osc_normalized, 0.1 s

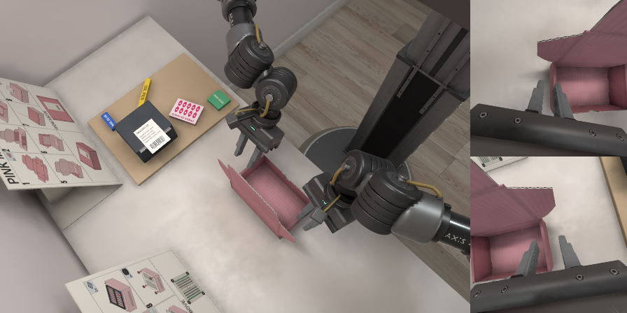R 458 -163 90, 51 3 -86, 0 -100 -4, 36. L 466 47 94, 45 -13 -88, -23 -97 3, 17. Base. Camera 658 107 864, -22 -34 -91, -74 67 -7

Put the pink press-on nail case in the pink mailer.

[-0.001, -0.048, 0.007, 0.025, -0.064, 0.004, 0.03, 0.009, 0.024, 0.019, -0.011, -0.011, -0.071, 0.69, 0.000, 0.000, 0.000]
